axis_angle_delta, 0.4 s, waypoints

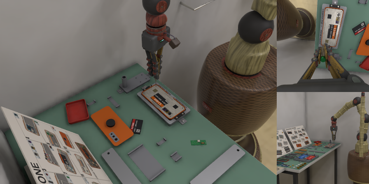R 450 -69 946, -1 0 -100, 96 27 -1, 10. Base. Camera 843 512 1567, -33 -61 -72, -86 51 -4

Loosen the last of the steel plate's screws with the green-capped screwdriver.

position: -0.1 0.1 -0.4; rotation: -0.01 0.01 -1.00 41.8; gripper: 0.0
base: 0.0 0.0 0.0
